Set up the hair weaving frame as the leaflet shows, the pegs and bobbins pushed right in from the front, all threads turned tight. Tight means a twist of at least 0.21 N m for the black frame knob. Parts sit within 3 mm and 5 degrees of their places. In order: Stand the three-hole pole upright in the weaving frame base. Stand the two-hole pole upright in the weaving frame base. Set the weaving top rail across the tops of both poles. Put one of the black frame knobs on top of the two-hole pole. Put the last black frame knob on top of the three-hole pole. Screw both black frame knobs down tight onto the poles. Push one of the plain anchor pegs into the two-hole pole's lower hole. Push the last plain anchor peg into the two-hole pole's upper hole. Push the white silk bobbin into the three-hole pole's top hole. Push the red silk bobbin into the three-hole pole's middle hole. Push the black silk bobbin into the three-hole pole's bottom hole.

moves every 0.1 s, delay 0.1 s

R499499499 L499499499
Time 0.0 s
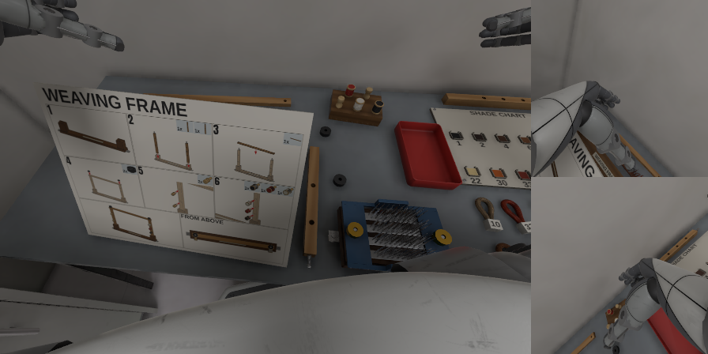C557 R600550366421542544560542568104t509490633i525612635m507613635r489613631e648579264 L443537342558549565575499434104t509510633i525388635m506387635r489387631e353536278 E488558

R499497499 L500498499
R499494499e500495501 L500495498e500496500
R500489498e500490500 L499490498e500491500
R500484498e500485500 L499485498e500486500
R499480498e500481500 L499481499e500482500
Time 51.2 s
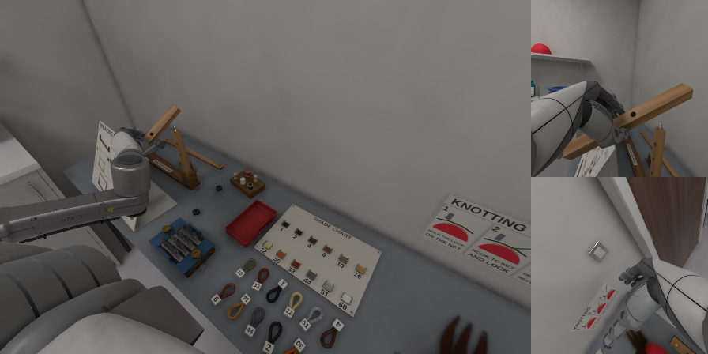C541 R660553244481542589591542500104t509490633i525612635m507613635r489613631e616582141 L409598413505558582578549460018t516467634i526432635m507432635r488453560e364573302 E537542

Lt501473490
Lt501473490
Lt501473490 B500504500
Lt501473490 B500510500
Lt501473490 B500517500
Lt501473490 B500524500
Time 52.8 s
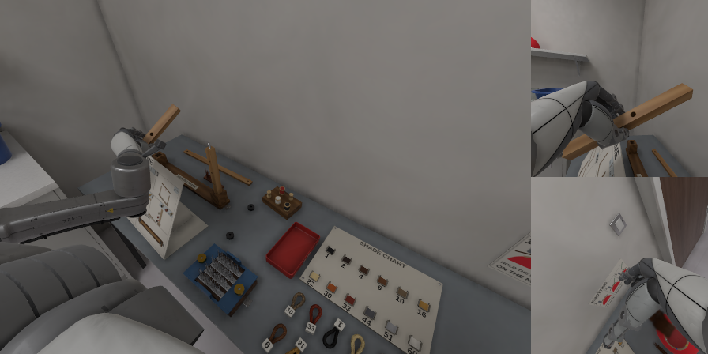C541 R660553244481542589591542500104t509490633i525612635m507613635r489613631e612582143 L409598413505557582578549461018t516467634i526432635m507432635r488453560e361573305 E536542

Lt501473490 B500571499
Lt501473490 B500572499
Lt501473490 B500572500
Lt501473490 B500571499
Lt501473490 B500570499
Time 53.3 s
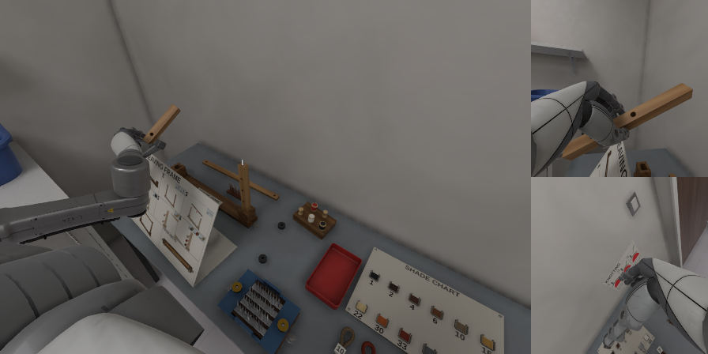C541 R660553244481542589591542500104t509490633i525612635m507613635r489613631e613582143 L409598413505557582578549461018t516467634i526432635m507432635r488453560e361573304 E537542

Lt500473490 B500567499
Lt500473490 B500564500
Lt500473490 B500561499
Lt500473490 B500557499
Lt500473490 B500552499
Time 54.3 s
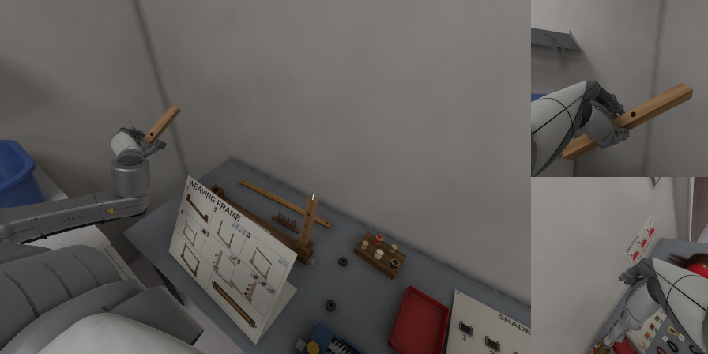C541 R660553244481542589591542499104t509490633i525612635m507613635r489613631e616582140 L409598413505557582578549461018t516467634i526432635m507432635r488453560e365573301 E537542

Lt500473490 B500515499
Lt500473490 B500507499
Lt500473490
Lt500473490
Lt500473490
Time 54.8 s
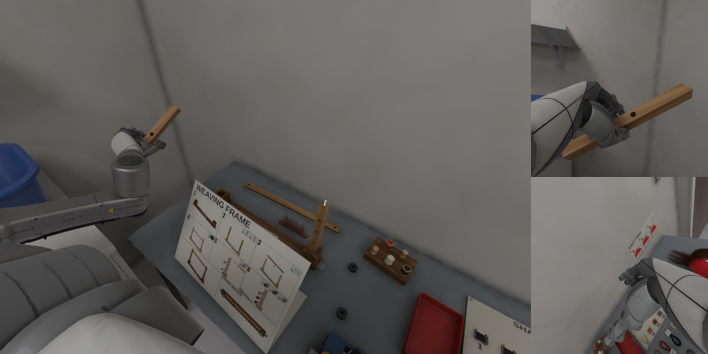C541 R660553244481542589591542499104t509490633i525612635m507613635r489613631e616582140 L410598413505557582578549461018t516467634i526432635m507432635r488453560e365573301 E537542

Lt500473490
Lt500473490
Lt500473490
Lt500473490
Lt500473490
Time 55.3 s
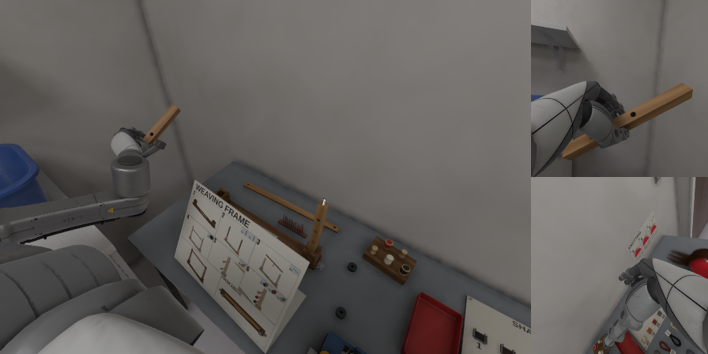C541 R660553244481542589591542500104t509490633i525612635m507613635r489613631e616582141 L409598413505557582578549461018t516467634i526432635m507432635r488453560e364573302 E537542

Lt500473490
Lt500473490
L506495504498503503500t500473490
L517488514495510508500t500473490e500477516
L529484524493517514500t500473490e501461525
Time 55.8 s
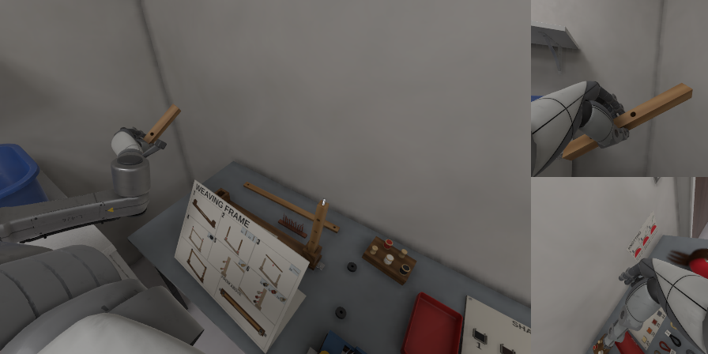C541 R660553244481542589591542500104t509490633i525612635m507613635r489613631e616582141 L410597414505558581576550459018t516467634i526432635m507432635r488453560e364572303 E537542

L538483531491524521500t500473490e505450531
L538485529492527524500t500473490e507451529
L531489521496527523500t500473490e505464516
L523492513499527521500t499473490e501480504
L516494508501526520500t499473490e500492499
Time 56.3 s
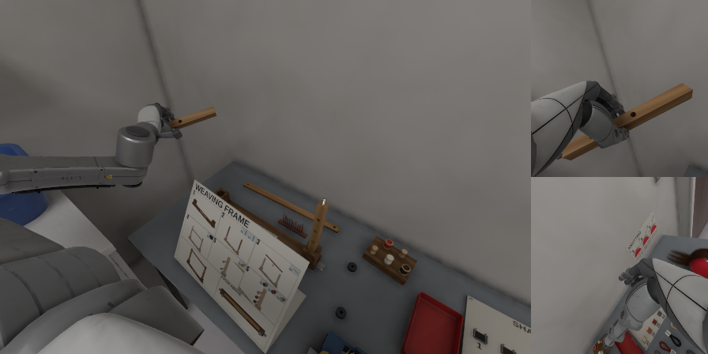C541 R660553244481542589591542499104t509490633i525612635m507613635r489613631e615582140 L428591427512571569530564429018t516467634i526432635m507432635r488453560e367550316 E537542

L513497504503525520500t499473490e499500497
L513499503505525520500t499473490e497511496
L512500502507524519500t499473490e498522495
L511501500508523519500t499473490
L510503498509522519500t499473490
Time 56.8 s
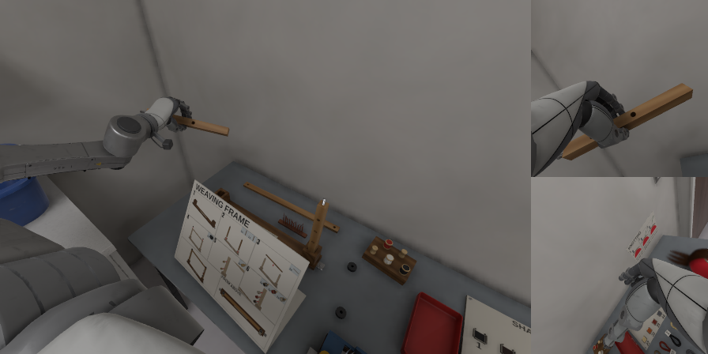C541 R660553244481542589591542500104t509490633i525612635m507613635r489613631e615582141 L437590431516572568471569434018t516467634i526432635m507432635r488453560e367551316 E537542

L509504498510521518500t499473490
L508505497510520517500t499473490
L509506497511520517500t499473490
L510507496512520517500t499473490
L511509496514520517500t499473490
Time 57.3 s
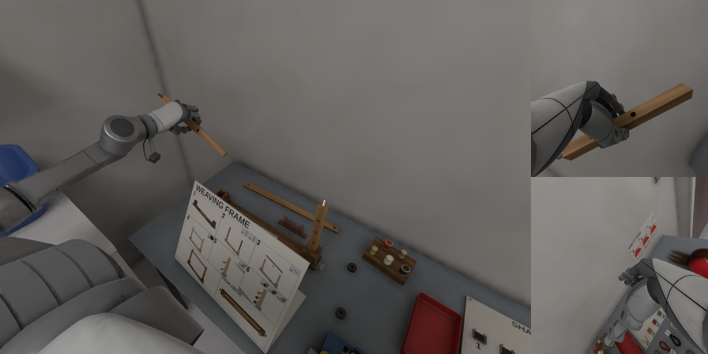C541 R660554244481542589591542500104t509490633i525612635m507613635r489613631e616582141 L442592430519565573431562462018t516467634i526432635m507432635r488453560e372585312 E537542

L510512495516520516500t499473490
L509516494517521515500t499473490
L509521493518521514500t499473490
L509525494520521512500t499473490
L508529493521521510500t499473490
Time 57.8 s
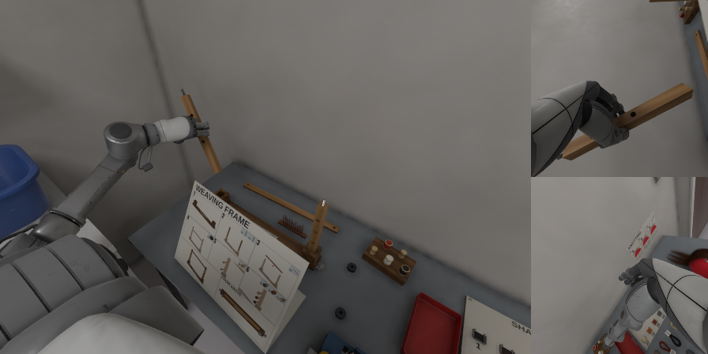C541 R660554244481542589591542500104t509490633i525612635m507613635r489613631e615582141 L449600428533547582409539514018t516467634i526432635m507432635r488453560e386606315 E537542

L508533493521520509500t499473490
L508536493520519509500t499473490
L507538494519519509500t499473490
L505534495515515508500t499473490
L503527497509508505500t499473490
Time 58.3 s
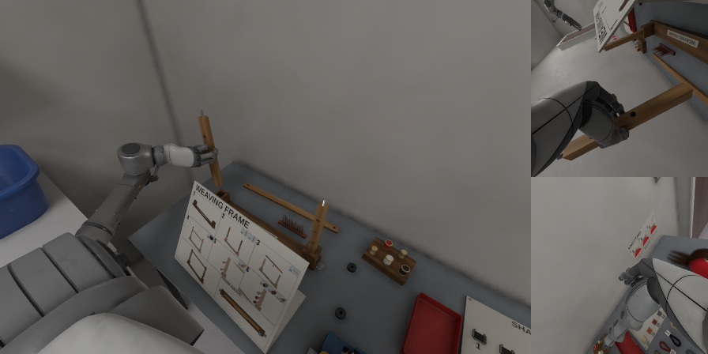C541 R660554244481542589591542500104t509490633i525612635m507613635r489613631e615582140 L454616425556524580417513554018t516467634i526432635m507432635r488453560e398616318 E537542

L502518498504504503500t499473490
L500508498t499473490
Lt499473490
L500500499500500501500t499473490
Lt498473490
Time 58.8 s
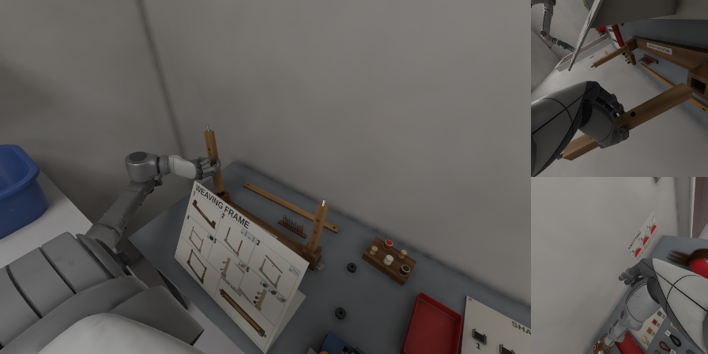C541 R660554244481542589591542500104t509490633i525612635m507613635r489613631e615583140 L455627424564518575424500565018t516467634i526432635m507432635r488453560e400618320 E537542

Lt498473490
Lt498473490
Lt498473490
Lt498473490
Lt498473490
Lt498473490
L499498498t498473490
Lt498473490
Lt498473490
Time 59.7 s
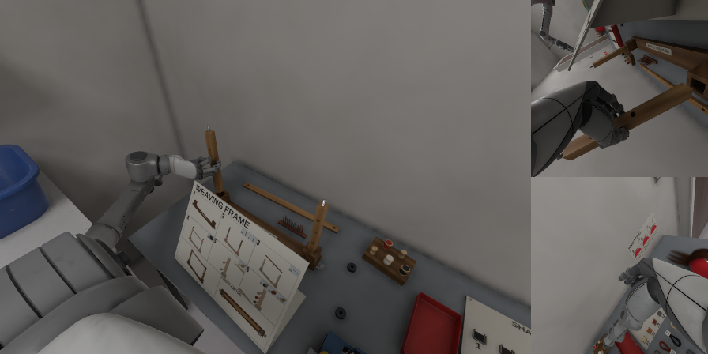C541 R660554244481542589591542500104t509490633i525612635m507613635r489613631e615582140 L456627424564519575424500565018t516467634i526432635m507432635r488453560e400617320 E537542

Lt498473490
Lt498473490
L500500500t498473490
L500505500500500499500t498473490
L500511500t498473490e508508502
L499513501501500499500t498473490e508508502
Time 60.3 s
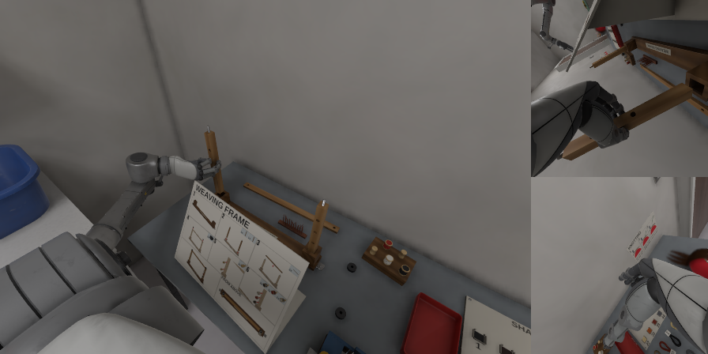C541 R660554244481542589591542500104t509490633i525612635m507613635r489613631e615582140 L456629424564518575424500565018t516467634i526432635m507432635r488453560e401618320 E537542

L499512501t498473490
L499512500t498473490
L500513499t498473490
L500518498t498473490
L500522499t498473490
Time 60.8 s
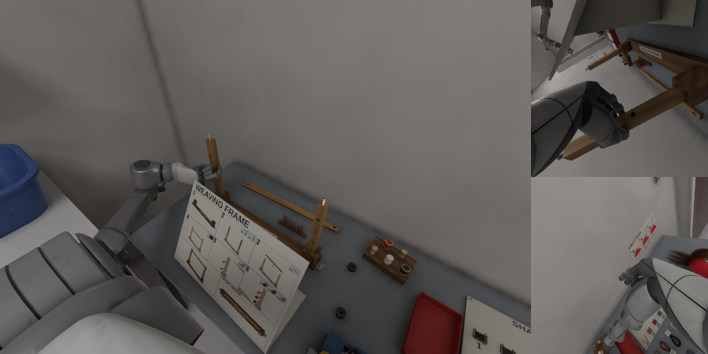C541 R660553244481542589591542500104t509490633i525612635m507613635r489613631e615582141 L456636424564517575424500565018t516467634i526432635m507432635r488453560e404620321 E537542

L499522499t498473490
L499519499t498473490
L499511499t498473490
L500504499t498473490
Lt498473490
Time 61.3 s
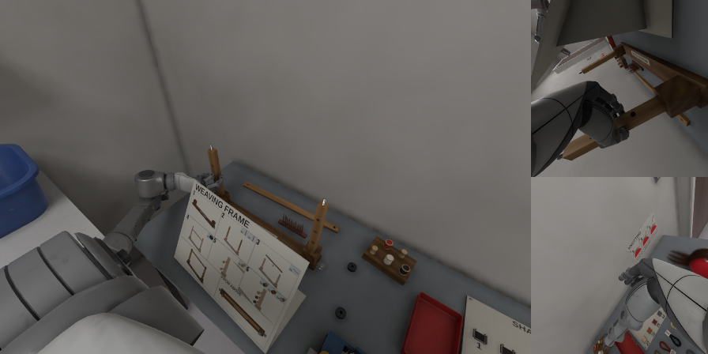C541 R660553244481542589591542500104t509490633i525612635m507613635r489613631e615582140 L455645424564517575424500565018t516467634i526432635m507432635r488453560e407622321 E537542

L499500499t498473490
Lt498473490
Lt497473490
Lt497473490
Lt497473490
Lt498480493i499509497m500511495
Lt499493498i500503499m500504498
Lt500501500i500499500m499500500
Lm500499500
L499500499i500499500m500499500
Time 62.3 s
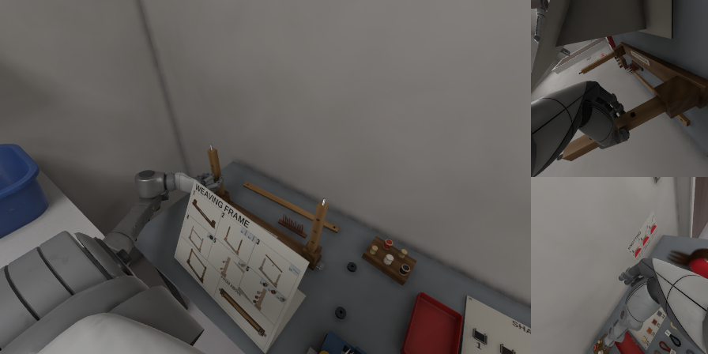C541 R660553244481542589591542500104t509490633i525612635m507613635r489613631e615582141 L455646424564517575424500565022t515469634i526431635m506431635r488453560e407622321 E537542

L496499495t500500499i500499500m500499500
L492497490t500502500i500497500m500497500
L487495484t499507500i500494500m500493500r500501503
L484493481500501499500t499508500i500492500m500492500r500501505
L485488484497501498500i500495500r500501506
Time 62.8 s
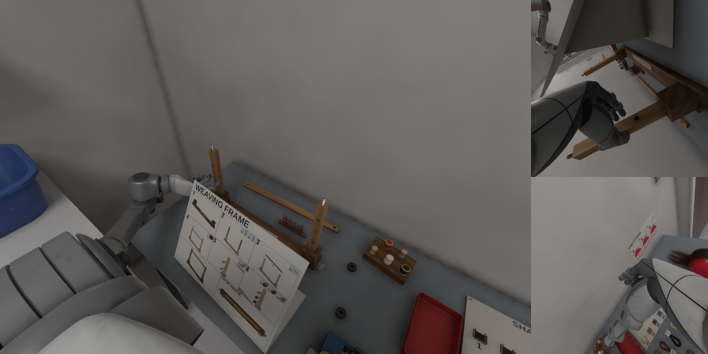C541 R660553244481542589591542500104t509490633i525612635m507613635r489613631e615582140 L451645419564517575424500565032t515473634i526426635m507425635r489454562e404622317 E537542

L489482490495500497500t500502500m500498500r501501506
L492474495493499495500r501501505
L494468498490499493500r500502504e493494501
L495463502488500492500e494492506
L496461504487500492500e493490508
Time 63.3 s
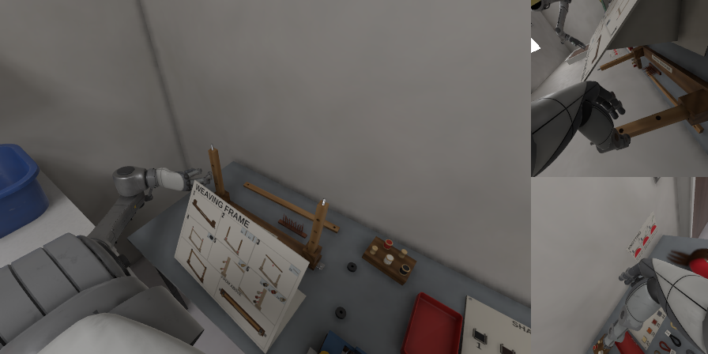C541 R660553244481542589591542500104t509490633i525612635m507613635r489613631e616582141 L446632416565522573424516563039t514477634i526422635m507422635r489456571e398620313 E537542

L498457504486499491500e493490507
L502454504485497490500
L509451502484495488500
L517450500484492486500
L528454496485488486500
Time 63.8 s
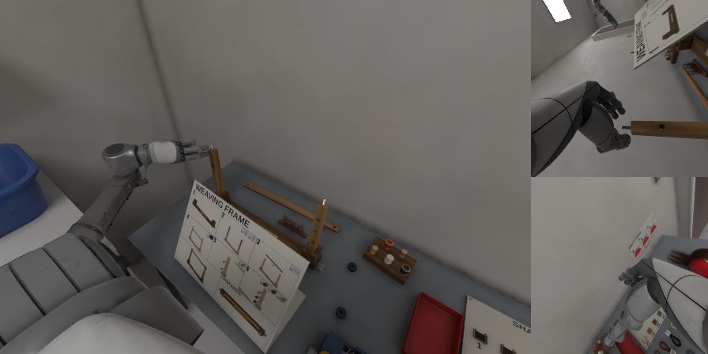C541 R660553244481542589591542500104t509490633i525612635m507613635r489613631e616582141 L449608418566531568427546550039t514477634i526422635m507422635r489457571e394614316 E537542

L537460492486485486500
L544466488488484486500
L548470486489484486500
L552473485489485485500
L554476484490487484500
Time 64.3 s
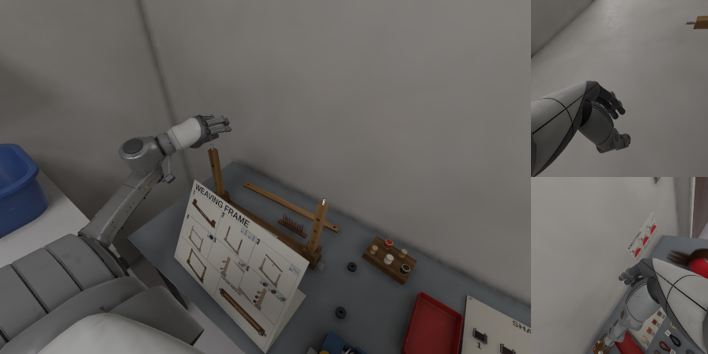C541 R660553244481542589591542499104t509490633i525612635m507613635r489613631e616582141 L470588414554536576433573514039t514477634i526422635m507422635r489457571e393618309 E537542

L555479484490490483500
L555482484491493483500
L555485484491495485500
L554488484491497488500e502468545
L554492484490498490500e513472548
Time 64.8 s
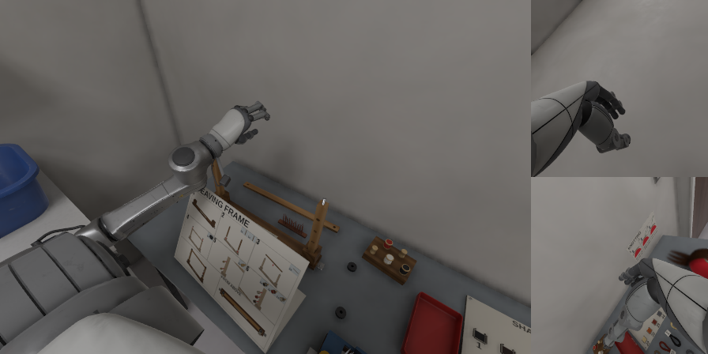C541 R660553244481542589591542499104t509490633i525612635m507613635r489613631e616582141 L497579406552536577454588490039t514477634i526422635m507422635r489457571e392611319 E537542

L553494484488498493500
L553496484485497496500
L551498484483496499500
L543499485484497501500
L531499487487498502500e538496527
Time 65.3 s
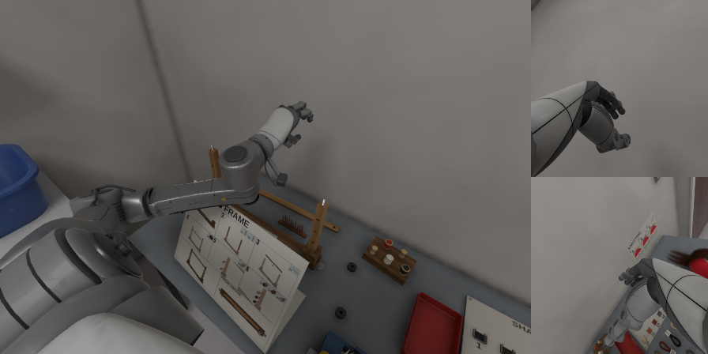C541 R660553244481542589591542499104t509490633i525612635m507613635r489613631e615582140 L529577396552551569466586462039t514477634i526422635m507422635r489457571e408601344 E537542

L516499492493499501500e522497515
hold
hold
L498499499500500500500
hold
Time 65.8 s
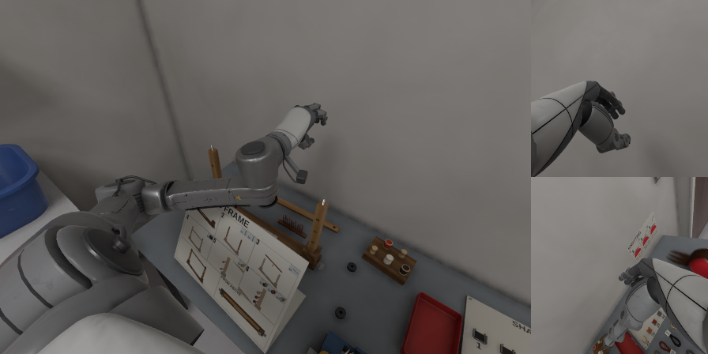C541 R660553244481542589591542500104t509490633i525612635m507613635r489613631e615582140 L535578394550557565465582454039t514477634i526422635m507422635r489457571e418600351 E537542

L499499500
hold
hold
L497499500
L497499501
hold
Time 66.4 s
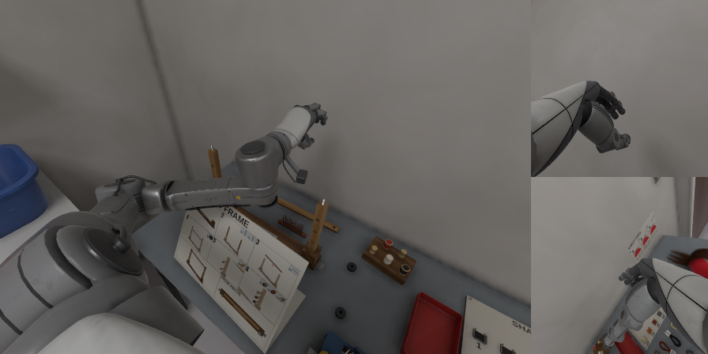C541 R660553244481542589591542500104t509490633i525612635m507613635r489613631e615582140 L535578394550558565465582454039t514477634i526422635m507422635r489457571e418600351 E537542

hold
hold
Le497489506
L499499499e491469514
Le489454519
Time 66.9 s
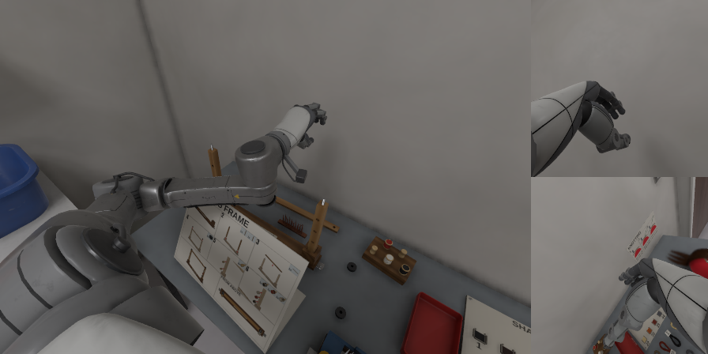C541 R660553244481542589591542500104t509490633i525612635m507613635r489613631e615582141 L535578394550557565465582454039t514477634i526422635m507422635r489457571e417598352 E537542

Le491449519
Le494450517
Le498451515
Le499456512
Le503459510
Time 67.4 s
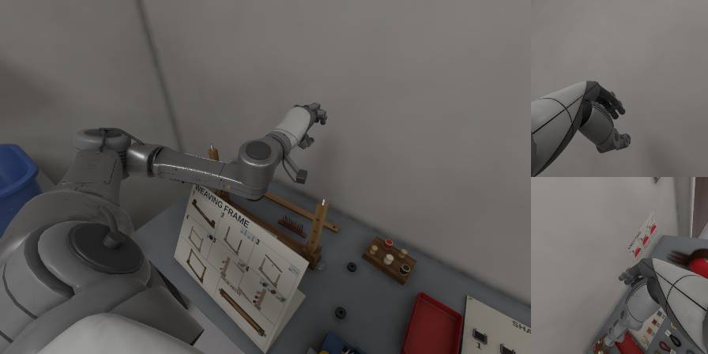C541 R660553244481542589591542499104t509490633i525612635m507613635r489613631e615582140 L535577394550557565466582455039t514477634i526422635m507422635r489457571e413572361 E537542

Le505460509
Le507461508
Re500499499 Le508464506
Le508466506
L498500499e510469504
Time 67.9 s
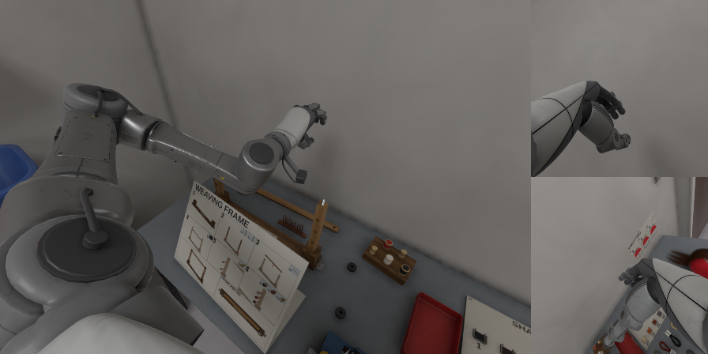C541 R660554244481542589591542500104t509490633i525612635m507613635r489613631e615582140 L535578394550557565466582455039t514477634i526422635m507422635r489457571e416552366 E537542

Le510468504
Le514471503
Le511474503
hold
hold
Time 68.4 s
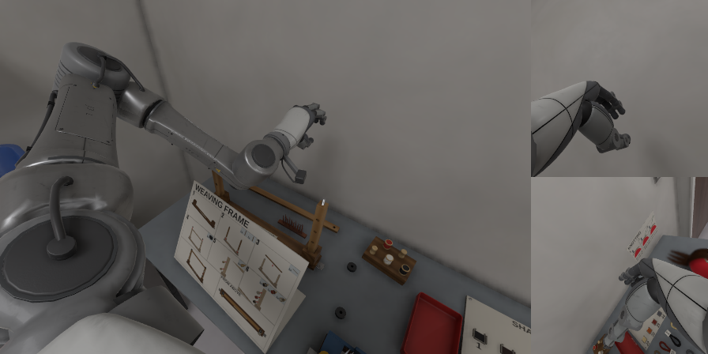C541 R660554244481542589591542500104t509490633i525612635m507613635r489613631e615582140 L534578394550557565465582455039t514477634i526422635m507422635r489457571e421536367 E537542

hold
hold
L499502500499500501500i500499500m500499500
L498512504496500505500t500501500i500498500
L497525508493500509500m500499500
L496538512489499513500m500499500e506499502
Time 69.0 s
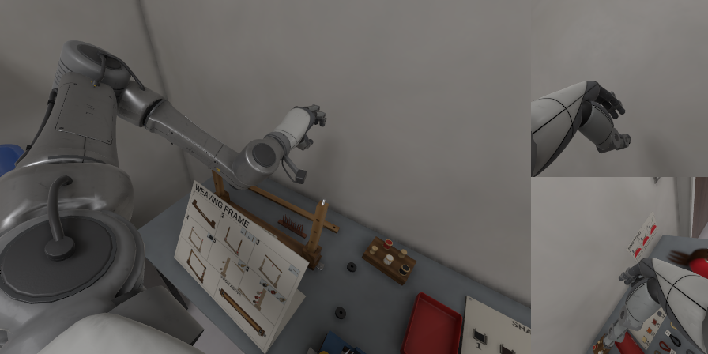C541 R660554244481542589591542500104t509490633i525612635m507613635r489613631e615582140 L534580395548561563463580452040t514477634i526421635m507421635r489457571e422535368 E537542

L495546516487499515500t500501500e509498503
L494549518486499515500e510500504
L494550519485498515500e513501506
L494550519485498514500e516503507
L493550518485498512500e517505507
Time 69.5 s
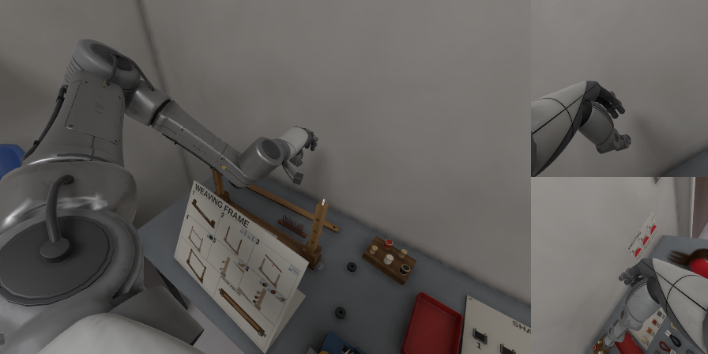C541 R660553244481542589591542500104t509490633i525612635m507613635r489613631e615582140 L532606403527584547446554436042t514478634i526420635m507420635r489457571e426535369 E537542

L494550518485498510500e519509507
L494551518485498509500e520513507
L494552518486499508500e522516507
L493552518487499507500e524517507
L493551519488498506500e525518507
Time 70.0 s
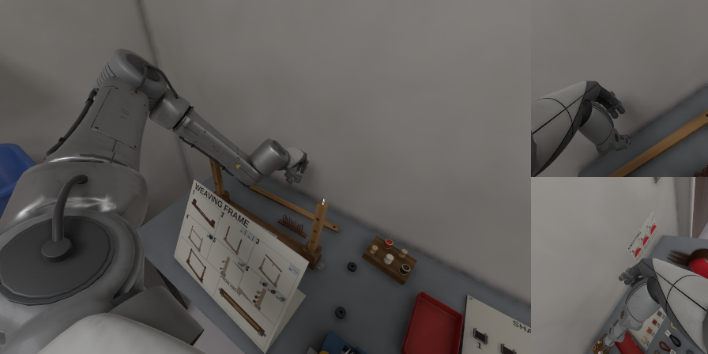C541 R659553244481542589591542499104t509490633i525612635m507613635r489613631e615581140 L528635412508597521440522423042t514478634i526420635m507420635r489457571e436541373 E537542

L492550520489498504500e526523506
L493548518490498502500e521529503
L493544515492498501500e517531501
L495535509496499501500
L497525503
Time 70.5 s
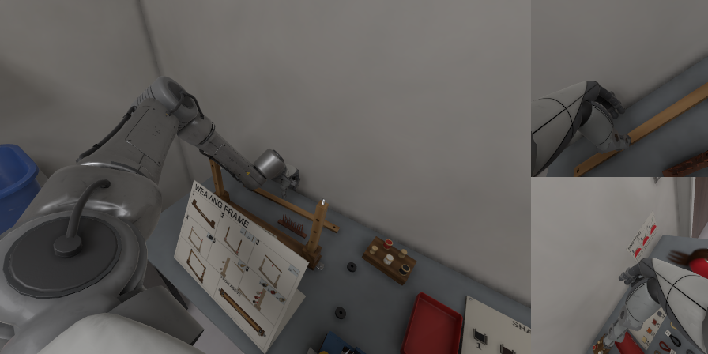C541 R659554244481542589591542499104t509490633i525612635m507613635r489613631e615582140 L525663422501600501441501419042t514478634i526420635m507420635r489457571e448554375 E537542

L499513500
L499504500
hold
L499500499
hold
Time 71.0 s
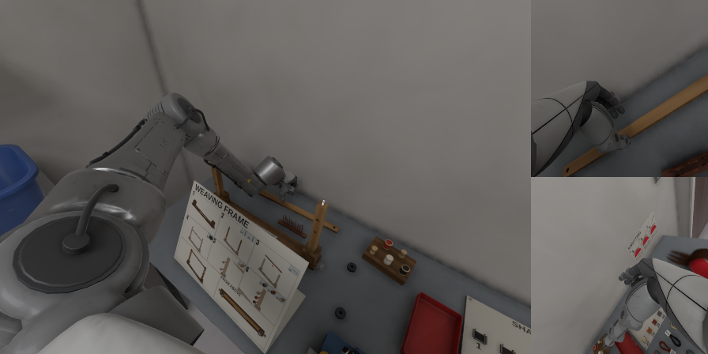C541 R659554244481542589591542500104t509490633i525612635m507613635r489613631e615582140 L524671423500600500442500419042t514478634i526420635m507420635r489457571e450561374 E537542

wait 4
L500500499
hold
hold
hold
L500508499
